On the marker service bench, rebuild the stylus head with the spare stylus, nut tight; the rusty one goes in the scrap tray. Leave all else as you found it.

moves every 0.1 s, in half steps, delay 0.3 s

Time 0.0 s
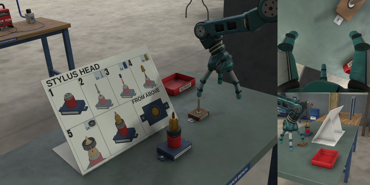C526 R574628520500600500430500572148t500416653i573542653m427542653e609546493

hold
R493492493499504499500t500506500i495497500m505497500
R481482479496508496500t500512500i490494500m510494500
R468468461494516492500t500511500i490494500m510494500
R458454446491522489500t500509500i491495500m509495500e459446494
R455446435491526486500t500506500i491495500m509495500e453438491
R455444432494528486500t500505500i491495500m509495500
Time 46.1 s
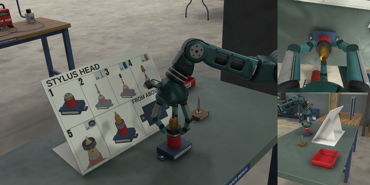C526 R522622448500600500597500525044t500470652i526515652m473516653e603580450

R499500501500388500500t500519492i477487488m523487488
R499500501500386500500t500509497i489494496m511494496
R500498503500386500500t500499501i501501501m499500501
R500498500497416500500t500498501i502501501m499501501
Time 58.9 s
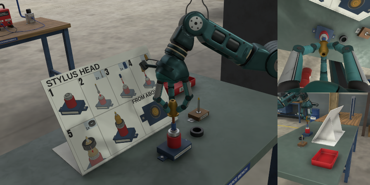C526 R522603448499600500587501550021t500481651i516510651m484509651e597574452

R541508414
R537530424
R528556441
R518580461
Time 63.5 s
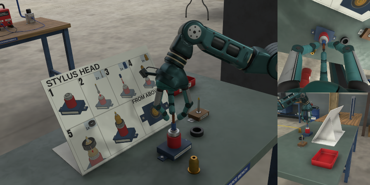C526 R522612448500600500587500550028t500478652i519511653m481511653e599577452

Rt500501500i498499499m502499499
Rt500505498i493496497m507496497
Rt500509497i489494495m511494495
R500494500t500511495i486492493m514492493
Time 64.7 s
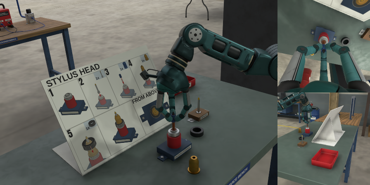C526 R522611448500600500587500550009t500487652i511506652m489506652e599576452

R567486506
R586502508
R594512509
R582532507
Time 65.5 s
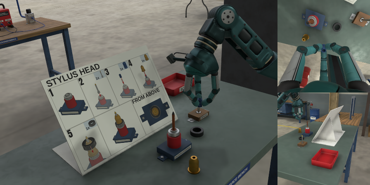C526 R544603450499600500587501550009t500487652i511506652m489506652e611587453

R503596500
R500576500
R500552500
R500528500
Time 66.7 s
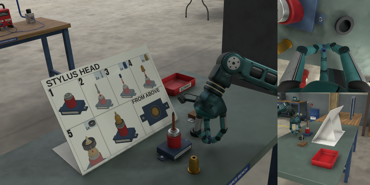C526 R550636450500600500587500550009t500487652i511506652m489506652e628598451

R500510500t500508496i491494494m509494494
R500508500t500503499i497498499m503498499
Rt500499500i501500500m499500500
Rt500498500
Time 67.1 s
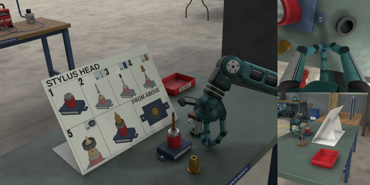C526 R550638450500600500587500550009t500487652i511506652m489506652e629598451

Rt500498500i501501500m499501500
Rt500498500i502501500m498501500
Rt500495500i506503500m494503500
Rt500494500i506504500m494504500
R503490500
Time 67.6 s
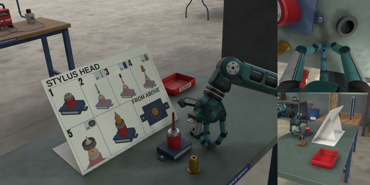C526 R550639450500600500587500550014t500484652i513507653m487507653e629598451

R503476500
R500452500
R497426500t500501500i499499500m501499500
R497406500t500502500i497498499m503498499
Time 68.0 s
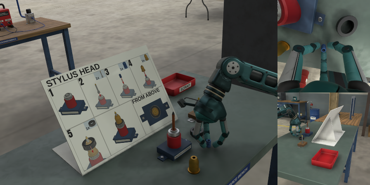C526 R550638450500600500587500550026t500479652i518511653m482510653e629598451

R497398500t500500501i499499500m501499500
R484400499t500502499i496498498m504498498
R469408498t500508497i490494496m510494496
R449432495t500501500i499500500m500500501
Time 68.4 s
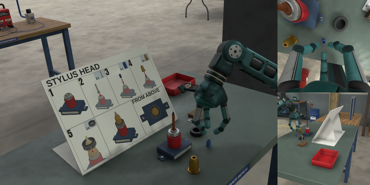C526 R550624450499600500587501550025t500479652i518511653m482510653e624596452

R431458494t500499501m498501501
R416480492m495503502
R409494494
R422506495
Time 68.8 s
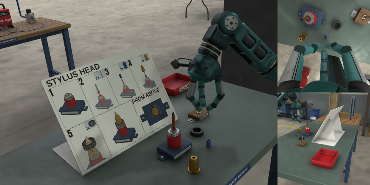C526 R544605449500600500587501550012t500484651i512507650m488507650e611587453

R446518496
R472536498
R490552499t500501500m501500500
R500552500t500505500i497498500m504498500
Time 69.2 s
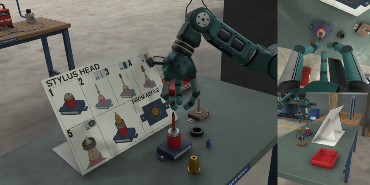C526 R526603448501600500587499550021t500481652i516509652m484509652e599576452

R501542499
R500526500t500505500i496498500m504498500
Rt500505500i496498500m504498500
Rt500505500i496498500m504498500
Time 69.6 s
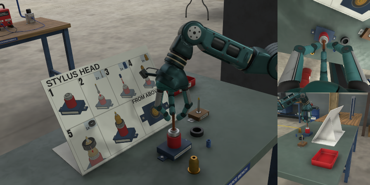C526 R522612448500600500587500550020t500482652i516509652m484509652e599576452

Rt500505500i496498500m504498500
Rt500505500i496498500m504497500
R500498500t500501500i499500500m501499500
R500490500t500506496i492495495m508495495
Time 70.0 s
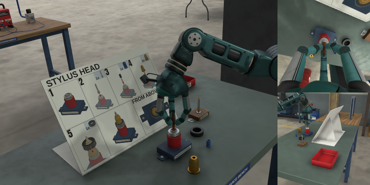C526 R522615448500600500587500550008t500489652i511507652m489506653e600578452

R500480500t500511493i485491490m515491490
R500468500t500515491i481489487m519489486
R501464501i482490488
R500464500
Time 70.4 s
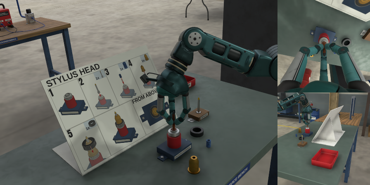C526 R522614448500600500587500550005t500491653i510506653m490506653e600577452

R500474500m518490488
R500486500
hold
hold
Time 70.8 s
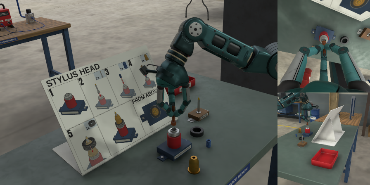C526 R522607448500600500587501550002t500492652i509505652m492505652e598575452

hold
R507500513500502500500
R515500528500506500500
R528500552500514500500
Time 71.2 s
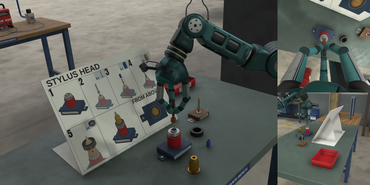C526 R522606448500600500587500550002t500492652i509505652m492505652e598575452

R540500571500518500500
R546500585500522500500
R550500592500524497500
R552500594500524497500
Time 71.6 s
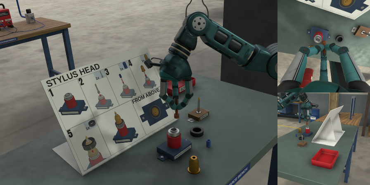C526 R528606458499600500591501542002t500492652i509505652m492505652e602579457

R549500594500524500500
R547500595501524499500
R545500595501524499500
R538500597501524499500
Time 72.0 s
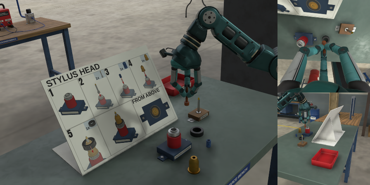C526 R537606475500600499596500527002t500492652i509505652m492505652e607582463

R529500600500526500500
R519500604500526500500
R509500606501526499500
R500500605501524499500
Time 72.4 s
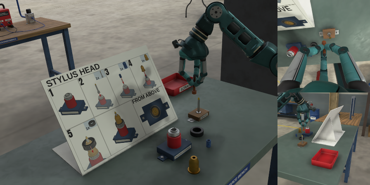C526 R546606496500600500600500509002t500492652i509505652m492505652e613584472

R491498605501524501500
R485498605501524501500
R483498605501524501500
R481500604501524501500
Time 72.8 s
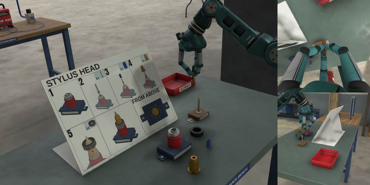C526 R548606519501600499600499490002t500492652i509505652m492505652e613579482

R481504598501524501500
R483508581503518500500
R486512561503514500500
R487516551501512501500
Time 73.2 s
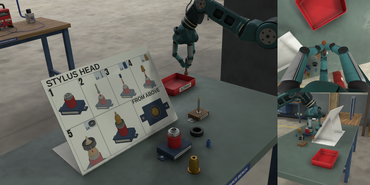C526 R544606541500600499596499472002t500492652i509505652m492505652e609567494

R491524547506512506500
R492540543512510514500
R492552531515508517500
R496544516512504511500
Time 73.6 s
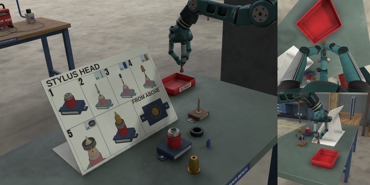C526 R542609555501600499592499462002t500492652i509505652m492505652e606551502

R499530504507500507500
hold
hold
hold
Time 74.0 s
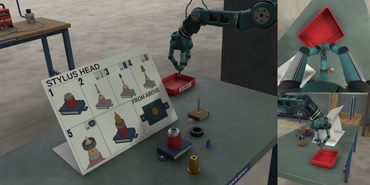C526 R541618561492599507590510458002t500492652i509505652m492505652e607553503

hold
hold
hold
R499502499
hold
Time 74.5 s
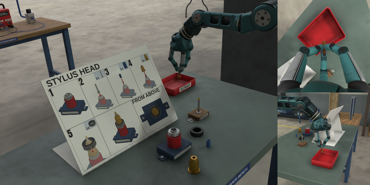C526 R541619561491599508590512458002t500492652i509505652m492505652e608555502

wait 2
R500508500501500501500
R500518500503500503500t500512493i482490487m518491488
R501534499506500506500
R501544499507500507500
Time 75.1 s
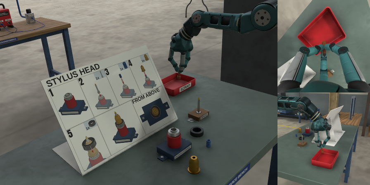C526 R540620561491599508590512458002t500492652i509505652m492505652e608555502

R501540499506500508500
R500528500504500507500
R501520501504500504500
R500514500503500503500t500510495i486492492m514493492
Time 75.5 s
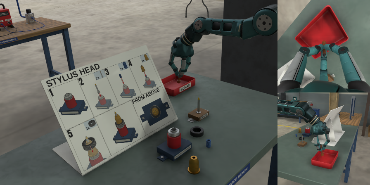C526 R541626561488599512590516459002t500492652i509505651m491505652e609559501

Rt500503498i495497497m505498497
R500502500501502501500t500499500i501500500m499500500
Rt500499500
Rt500498500i501501500m499501500
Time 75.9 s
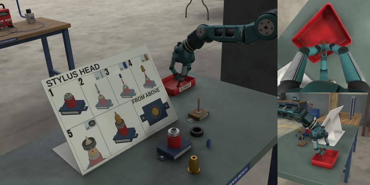C526 R540631561484598515589521460002t500492652i509505651m491505652e611562500

Rt500498500i502501500m498501500
Rt500493500i505503500m495503500
Rt500490500i509505500m492505500
R500494500499500499500i506504500m494504500
